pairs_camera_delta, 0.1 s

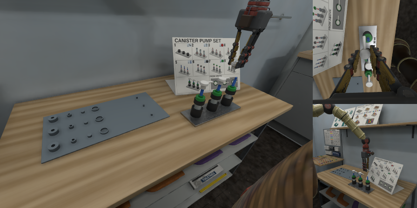R 332 -177 585, -6 82 57, 49 52 -70, 29. Base. Camera 397, 6 -82 -57

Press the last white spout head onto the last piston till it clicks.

position x=+1 y=+19 z=+14 rotation rx=+0.3 ry=+0.2 rz=-0.2 grip=-9
